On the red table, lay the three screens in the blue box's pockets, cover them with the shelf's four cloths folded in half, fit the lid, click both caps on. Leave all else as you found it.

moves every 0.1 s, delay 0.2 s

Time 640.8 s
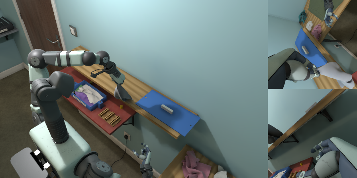C543 R512773416433502574574500567037t512505605i513573606m505537562r491534556e530732311 L480698468493590544416471545000t510464605i514457605m505462553r492464547e394645449

L491511486494501504500e501505511
L493509488496500503500
L494506490497500502500
L496503494
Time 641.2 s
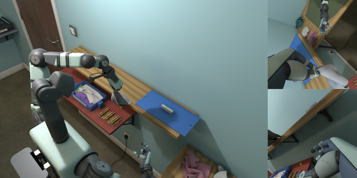C543 R512773416433502574574500567037t512505605i513573606m505537562r491534556e530732311 L477704461487592536418470549000t510464605i514457605m505462553r492464547e394647453

L497502498499500501500
hold
hold
hold
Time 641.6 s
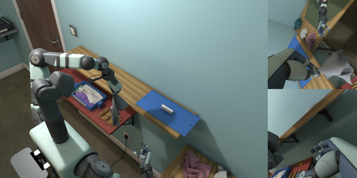C543 R512773416433502574574500567037t512505605i513573606m505537562r491534556e530732311 L476705458486593534418469549000t510464605i514457605m505462553r492464547e394647454

hold
L498499499
hold
hold
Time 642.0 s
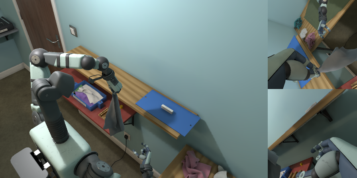C543 R512773416433502574574500567037t512505605i513573606m505537562r491534556e530732311 L476705458486593534418469549000t510464605i514457605m505462553r492464547e394647454

hold
hold
hold
hold
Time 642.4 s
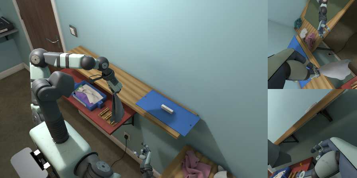C543 R512773416433502574574500567037t512505605i513573606m505537562r491534556e530732311 L476705458486593534418469549000t510464605i514457605m505462553r492464547e394647454

hold
hold
hold
hold
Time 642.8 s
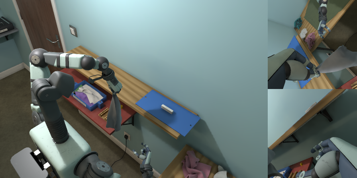C543 R512773416433502574574500567037t512505605i513573606m505537562r491534556e530732311 L476705458486593534418469549000t510464605i514457605m505462553r492464547e394647454

hold
hold
hold
hold
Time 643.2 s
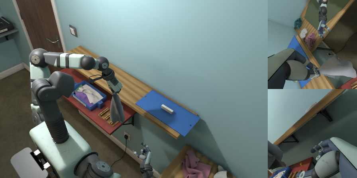C543 R512773416433502574574500567037t512505605i513573606m505537562r491534556e530732311 L476705458486593534418469549000t510464605i514457605m505462553r492464547e394647454

hold
hold
hold
hold
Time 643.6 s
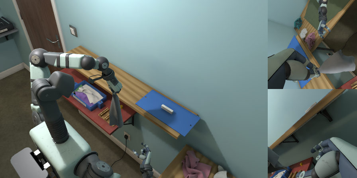C543 R512773416433502574574500567037t512505605i513573606m505537562r491534556e530732311 L476705458486593534418469549000t510464605i514457605m505462553r492464547e394647454

hold
hold
hold
hold
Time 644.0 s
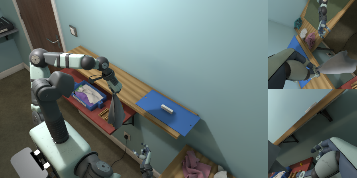C543 R512773416433502574574500567037t512505605i513573606m505537562r491534556e530732311 L476705458486593534418469549000t510464605i514457605m505462553r492464547e394647454

hold
hold
hold
hold
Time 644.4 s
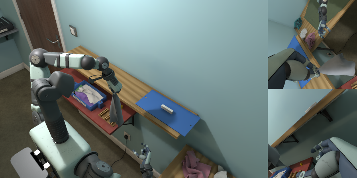C543 R512773416433502574574500567037t512505605i513573606m505537562r491534556e530732311 L476705458486593534418469549000t510464605i514457605m505462553r492464547e394647454

hold
hold
hold
hold
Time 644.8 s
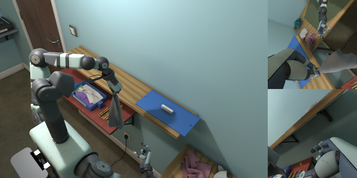C543 R512773416433502574574500567037t512505605i513573606m505537562r491534556e530732311 L476705458486593534418469549000t510464605i514457605m505462553r492464547e394647454

hold
hold
hold
hold
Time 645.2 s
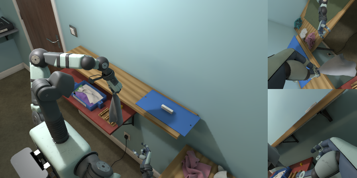C543 R512773416433502574574500567037t512505605i513573606m505537562r491534556e530732311 L476705458486593534418469549000t510464605i514457605m505462553r492464547e394647454

hold
hold
hold
hold
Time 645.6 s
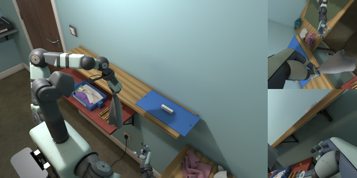C543 R512773416433502574574500567037t512505605i513573606m505537562r491534556e530732311 L476705458486593534418469549000t510464605i514457605m505462553r492464547e394647454

hold
hold
hold
hold
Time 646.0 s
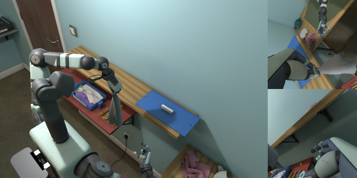C543 R512773416433502574574500567037t512505605i513573606m505537562r491534556e530732311 L476705458486593534418469549000t510464605i514457605m505462553r492464547e394647454

hold
hold
hold
hold
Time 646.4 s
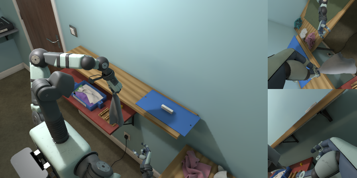C543 R512773416433502574574500567037t512505605i513573606m505537562r491534556e530732311 L476705458486593534418469549000t510464605i514457605m505462553r492464547e394647454

hold
hold
hold
hold
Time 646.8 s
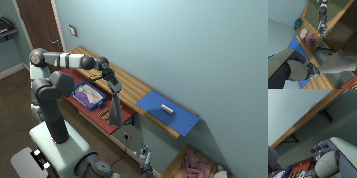C543 R512773416433502574574500567037t512505605i513573606m505537562r491534556e530732311 L476705458486593534418469549000t510464605i514457605m505462553r492464547e394647454

hold
hold
hold
hold
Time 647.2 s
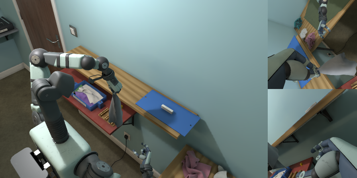C543 R512773416433502574574500567037t512505605i513573606m505537562r491534556e530732311 L476705458486593534418469549000t510464605i514457605m505462553r492464547e394647454

hold
hold
hold
hold
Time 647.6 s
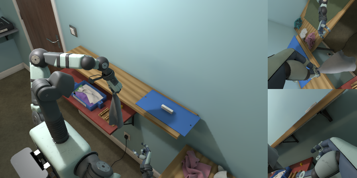C543 R512773416433502574574500567037t512505605i513573606m505537562r491534556e530732311 L476705458486593534418469549000t510464605i514457605m505462553r492464547e394647454

hold
hold
hold
hold
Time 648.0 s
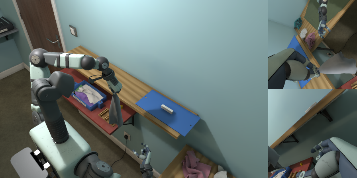C543 R512773416433502574574500567037t512505605i513573606m505537562r491534556e530732311 L476705458486593534418469549000t510464605i514457605m505462553r492464547e394647454

hold
hold
hold
hold
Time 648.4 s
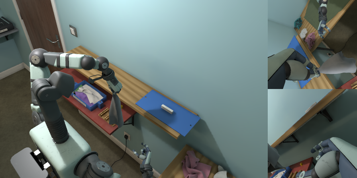C543 R512773416433502574574500567037t512505605i513573606m505537562r491534556e530732311 L476705458486593534418469549000t510464605i514457605m505462553r492464547e394647454

hold
hold
hold
hold
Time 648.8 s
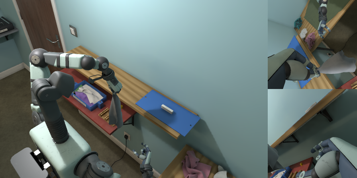C543 R512773416433502574574500567037t512505605i513573606m505537562r491534556e530732311 L476705458486593534418469549000t510464605i514457605m505462553r492464547e394647454

hold
hold
hold
hold
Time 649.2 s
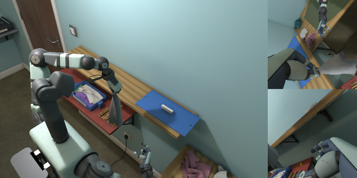C543 R512773416433502574574500567037t512505605i513573606m505537562r491534556e530732311 L476705458486593534418469549000t510464605i514457605m505462553r492464547e394647454

hold
hold
hold
hold
